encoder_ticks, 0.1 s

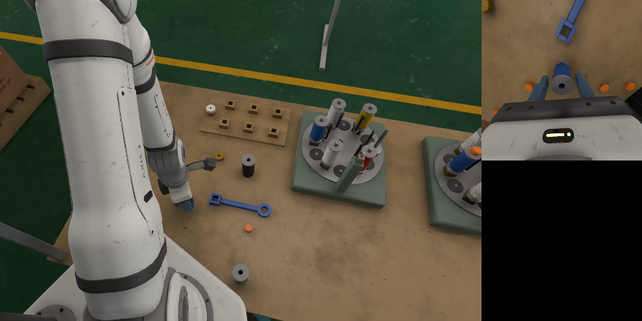R joints -42 41 142 0 -3 75, 288 207 863, 0 0 -100, -54 -84 0, 54. Torso joints 611. Base. Camera 129 -116 1605, 40 31 -86, 60 -80 -1
1569,2515,3666,2048,2012,2901,54,611,0,0,2048

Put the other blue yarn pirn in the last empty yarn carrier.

1567,2519,3666,2050,2007,2901,54,611,0,0,2048
